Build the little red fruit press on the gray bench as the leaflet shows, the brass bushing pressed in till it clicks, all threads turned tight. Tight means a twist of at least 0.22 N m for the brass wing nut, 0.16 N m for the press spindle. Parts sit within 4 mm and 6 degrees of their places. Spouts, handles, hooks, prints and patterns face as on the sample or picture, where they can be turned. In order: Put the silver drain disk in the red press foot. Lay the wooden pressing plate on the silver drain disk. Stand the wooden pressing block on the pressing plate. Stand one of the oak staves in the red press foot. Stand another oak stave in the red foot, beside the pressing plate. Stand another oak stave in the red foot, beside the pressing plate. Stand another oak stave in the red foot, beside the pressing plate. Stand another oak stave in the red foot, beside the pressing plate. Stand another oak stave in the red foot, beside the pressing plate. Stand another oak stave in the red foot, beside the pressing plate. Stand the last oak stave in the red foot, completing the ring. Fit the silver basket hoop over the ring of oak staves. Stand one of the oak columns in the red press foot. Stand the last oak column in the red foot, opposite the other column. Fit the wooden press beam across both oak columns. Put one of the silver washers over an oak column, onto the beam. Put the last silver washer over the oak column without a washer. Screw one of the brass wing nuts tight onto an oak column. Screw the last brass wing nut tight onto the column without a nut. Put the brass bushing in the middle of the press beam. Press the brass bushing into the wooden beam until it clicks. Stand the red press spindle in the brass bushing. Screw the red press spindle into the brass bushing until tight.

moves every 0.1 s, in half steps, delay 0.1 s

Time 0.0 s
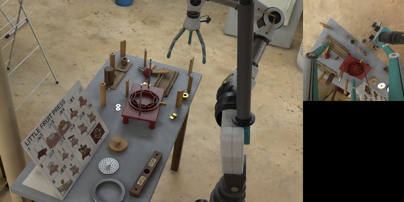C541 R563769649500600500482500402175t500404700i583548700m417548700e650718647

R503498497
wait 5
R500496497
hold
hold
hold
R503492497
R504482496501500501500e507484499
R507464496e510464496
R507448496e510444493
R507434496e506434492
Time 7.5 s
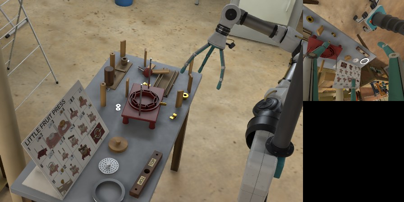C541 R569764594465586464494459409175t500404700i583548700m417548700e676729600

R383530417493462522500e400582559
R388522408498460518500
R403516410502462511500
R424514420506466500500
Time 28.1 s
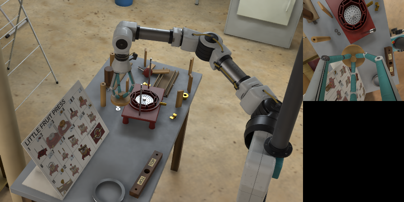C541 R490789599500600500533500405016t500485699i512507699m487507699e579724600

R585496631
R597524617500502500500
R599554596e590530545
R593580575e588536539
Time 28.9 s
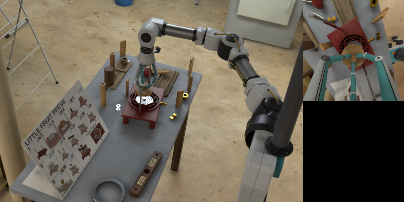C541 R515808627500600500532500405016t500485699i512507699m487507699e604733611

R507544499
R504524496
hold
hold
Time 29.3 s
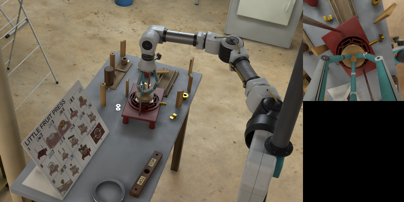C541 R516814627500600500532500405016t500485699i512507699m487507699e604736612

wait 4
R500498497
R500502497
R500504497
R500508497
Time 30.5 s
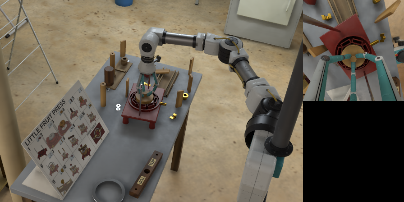C541 R516818627500600500532500405016t500485699i512507699m487507699e604737612

R503510497t500507497i489495496m510494496
R502508496t500502499i497499499m502499499
R502506496t500499500i501500500m499500500
Rt500498500i501500500m499501500
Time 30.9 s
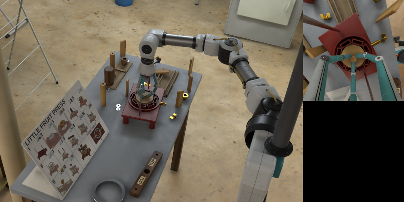C541 R516820627500600500532500405019t500485698i513507700m485508699e604738612

Rt500498500i502501500m499501500
Rt500498500i502501500m498501500
Rt500494501i506504500m495503500
hold
hold
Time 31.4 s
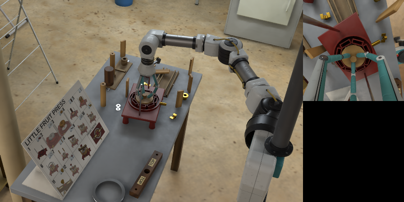C541 R516820627500600500532500405031t500478699i519511700m481511699e604738612

Rm499501500
R501494499t500499500
R501486499
R503472497
R502448496
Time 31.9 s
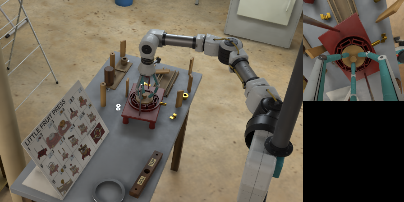C541 R516818627500600500532500405034t500477699i520511700m480511699e604737612

R502424496
R500396497
R502374496e496454493
R502358496
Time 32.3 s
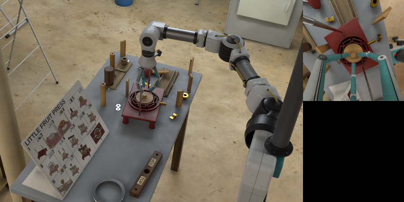C541 R516804627500600500532500405034t500477699i520512700m480511699e604732611

R502352496
R502362496
R502378496
R503404497
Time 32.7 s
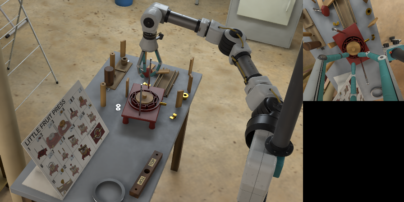C541 R516781627500600500532500405034t500477699i520512700m480511699e603724609

R502428496
R503456497
hold
hold
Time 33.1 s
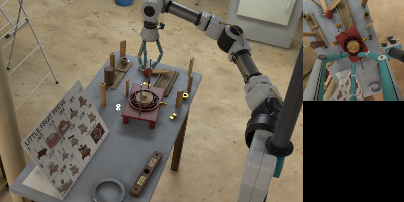C541 R516772627500600500532500405034t500477699i520512700m480511699e601720608

hold
hold
B500498500
B501494501
B503487501
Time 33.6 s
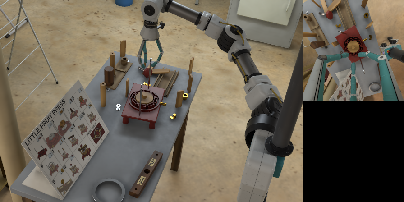C541 R516772628500600500532500405034t500477699i520512700m480511699e601720609

B504480502
B505474502
B506468503
R503498500 B507462504
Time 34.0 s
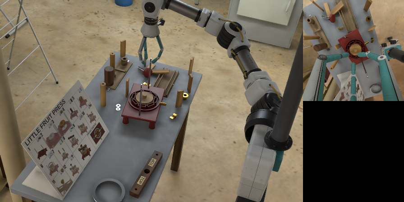C541 R517772640500600500533500406034t500477699i520512700m480511699e603720619

B508457504
B509453504
B509449505
B510444506
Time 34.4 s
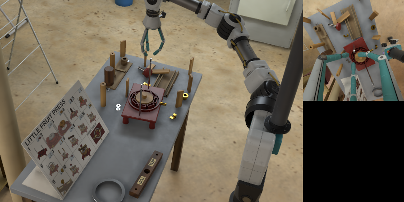C541 R519772657500600500534500406034t500477699i520512700m480511699e605720639

B511441506
B512438505
B512436506
B513434506
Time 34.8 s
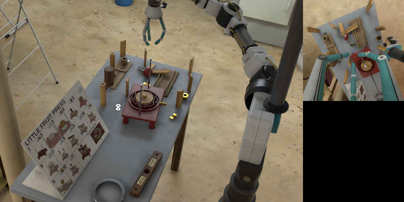C541 R521772681500600500535500407034t500477699i520512700m480511699e607720665

B513433506
B513432506
B512433507
B512434506
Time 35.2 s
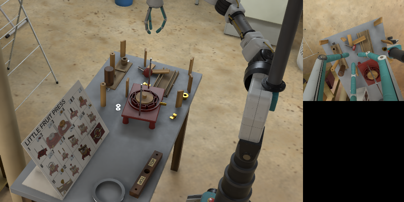C541 R523772708500600500537500407034t500477699i520512700m480511699e609720694

B512436506
B512437506
B511440506
B511444505
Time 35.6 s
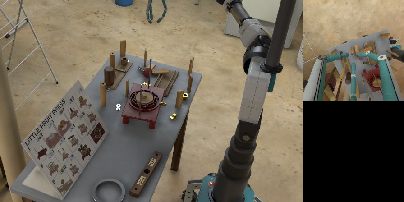C541 R524772733500600500539500408034t500477699i520512700m480511699e610720720

B510448505
B509452504
B508457504
B507462504
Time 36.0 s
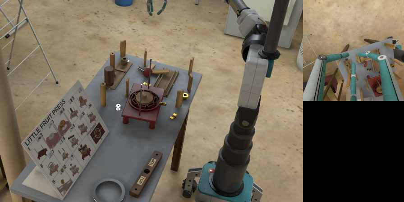C541 R524772753500600500540500408034t500477699i520512700m480511699e611720741

B506468503
B505474502
B504480502
B502486502
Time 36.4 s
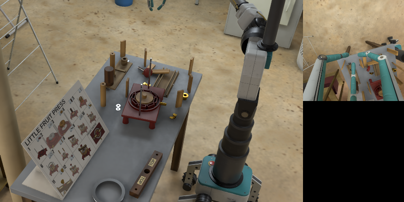C541 R524772764500600500541500409034t500477699i520512700m480511699e611720753

B501492501
hold
hold
hold
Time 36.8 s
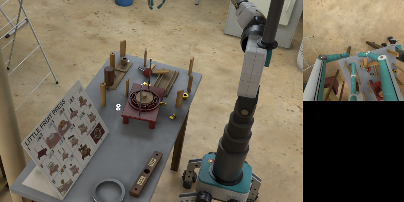C541 R524772765500600500541500409034t500477699i520512700m480511699e611720755

hold
hold
hold
hold
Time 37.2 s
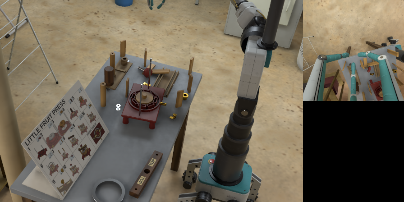C541 R524772765500600500541500409034t500477699i520512700m480511699e611720755

hold
hold
hold
R494500484t500495500i505503500m495503500
R484502468t500489500i510506500m490506500
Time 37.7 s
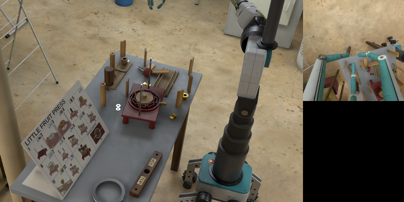C541 R524772765500600500541500409036t500475699i521512700m479512699e611720755

R468508442t500485500i513508500m487508500
R455512419500502500500
R441520394
R430524377
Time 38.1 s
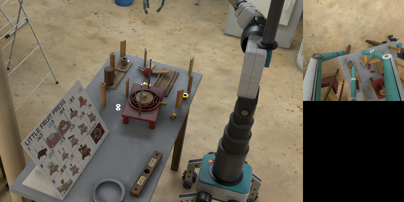C541 R517774754500600500540500409065t500461699i534520700m466520699e605720752

R422528365500502500500
R421530361500504500500
R420532359
R421534361499504501500e418508437
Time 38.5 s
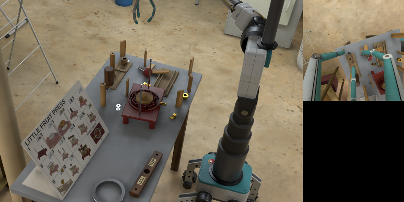C541 R502780729501600500539500408066t500461699i534520700m466520699e591721744

R421536361500504503500
R422538362
R422540362501504501500
R424544364500504500500
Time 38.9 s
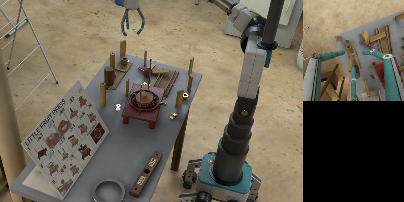C541 R490786710500600500537500407066t500461699i534520700m466520699e576722731

R422546365
R425550368499504501500
R426556372
R433562380
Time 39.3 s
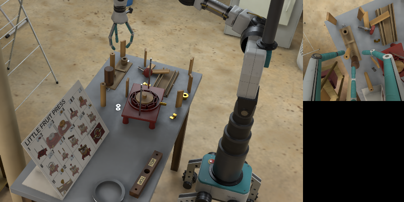C541 R477795688501600500535499406066t500461699i534520700m466520699e563727713

R446566400501502501500
R461566425
R478556455
R490544480
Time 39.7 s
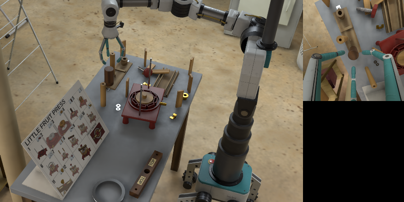C541 R469806674501600500534500406066t500461699i534520700m466520699e555734698

R499528493
hold
R503504497
hold
